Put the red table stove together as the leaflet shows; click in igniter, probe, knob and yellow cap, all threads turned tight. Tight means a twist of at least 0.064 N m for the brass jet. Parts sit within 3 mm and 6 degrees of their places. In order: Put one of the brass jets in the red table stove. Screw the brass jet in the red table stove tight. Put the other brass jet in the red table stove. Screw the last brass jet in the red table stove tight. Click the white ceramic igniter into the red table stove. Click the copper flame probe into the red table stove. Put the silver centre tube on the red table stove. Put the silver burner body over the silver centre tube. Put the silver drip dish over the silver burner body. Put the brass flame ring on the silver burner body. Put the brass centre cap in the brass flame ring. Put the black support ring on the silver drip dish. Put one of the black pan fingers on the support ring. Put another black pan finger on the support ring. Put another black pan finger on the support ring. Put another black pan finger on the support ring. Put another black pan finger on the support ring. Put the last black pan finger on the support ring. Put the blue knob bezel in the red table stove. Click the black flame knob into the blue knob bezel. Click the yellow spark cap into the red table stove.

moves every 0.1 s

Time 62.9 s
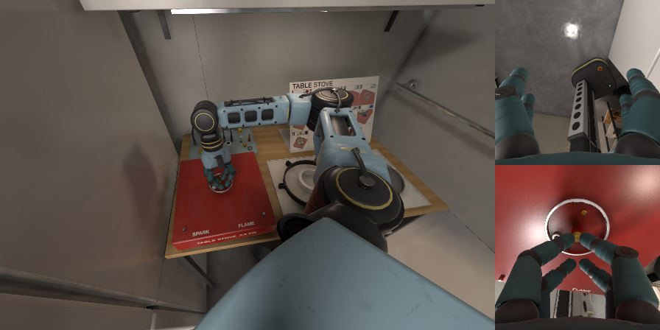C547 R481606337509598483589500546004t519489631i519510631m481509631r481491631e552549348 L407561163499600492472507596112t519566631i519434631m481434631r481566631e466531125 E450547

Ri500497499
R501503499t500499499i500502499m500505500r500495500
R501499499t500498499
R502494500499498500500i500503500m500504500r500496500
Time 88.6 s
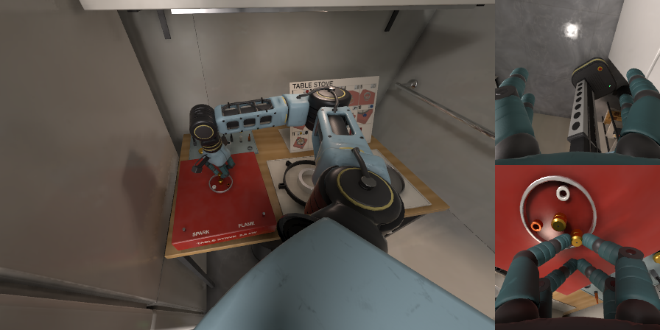C547 R480608351509598515417499556009t518486631i519512630m481505630r481494631e551548348 L407561163499600492472507596112t519566631i519434631m481434631r481566631e466531125 E450547

hold
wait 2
Rt500509497i500487495m500486493r500514493
R501501500500500499500t500503499i500496499m500495498r500505498
Rt500499500i500501500m500501500r500499500
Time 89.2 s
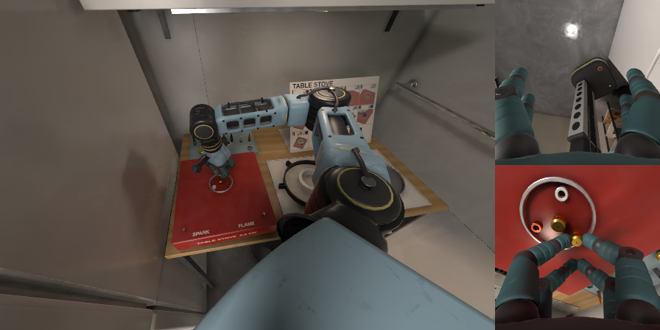C547 R480608351510598515419499558010t518486631i519512630m481505630r481494631e551548348 L407561163499600492472507596112t519566631i519434631m481434631r481566631e466531125 E450547

Rt500497500i500503500m500503500r500497500
Rt500495500i500506500m500505500r500495500
Rt501494500i500508501m500511500r500490500
Rt501497500i500510502
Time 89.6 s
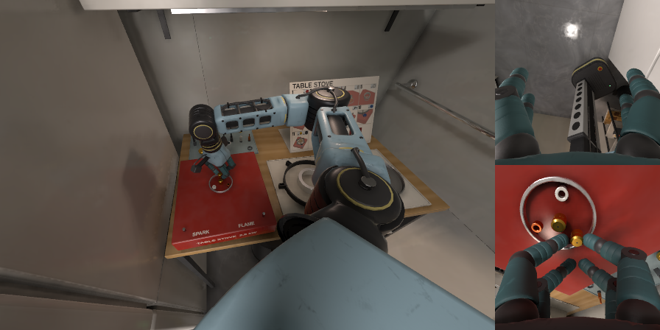C547 R480608351510598515419500558016t518481631i519514629m481510631r481489631e551548348 L407561163499600492472507596112t519566631i519434631m481434631r481566631e466531125 E450547

Rt501500500i500511503r500493500
R500500500t500502500i500512503m500504500r500496500
R500492501i500513503
R500485501501497499500i500513503
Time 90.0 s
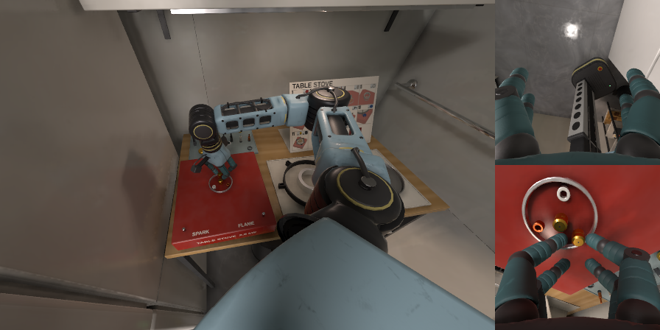C547 R480607351510598515419500558023t519481631i519521630m481518631r481482631e551548349 L407561163499600492472507596112t519566631i519434631m481434631r481566631e466531125 E450547

R498485502501486499500i500506502
R497489501501470499500i500495500
R495495501501452500500i500492499
R493498501501437500500i500492499e514498497
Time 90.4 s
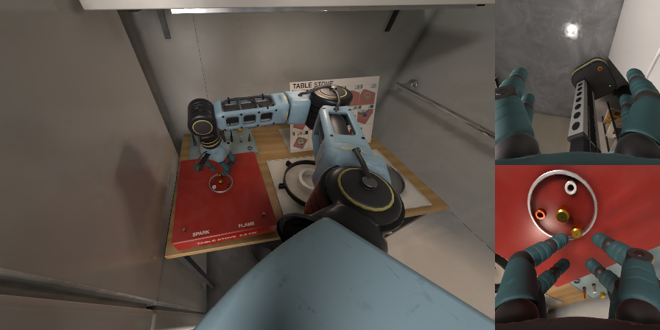C547 R479604351507598518407500537025t519482631i519523632m481518631r481482631e552548348 L407561163499600492472508596112t519566631i519434631m481434631r481566631e466531125 E450547

R492499500501427500500e517498496
R491500498500423500500e518499496
R491500496500421500500e518500496
R492500494500422500500e516501496
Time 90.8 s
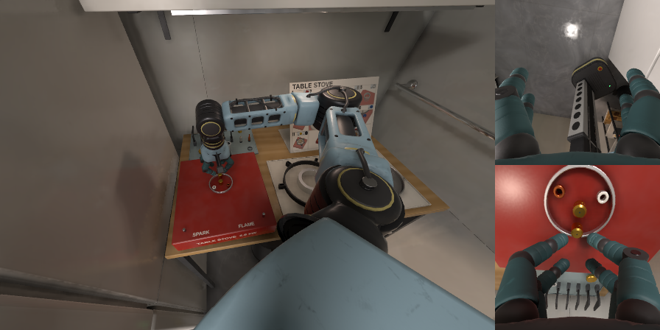C547 R476604351492598518408500460021t519482631i519519631m481518631r481482631e557548347 L407561163499600492472508596112t519566631i519434631m481434631r481566631e466531125 E450547

R494499494501429501500e513501496
R496499494501441501500t500504500i500495500m500496500r500505500e510501497
R498499496501460501500e506500498
Rt500504500i500495500m500496500r500505500
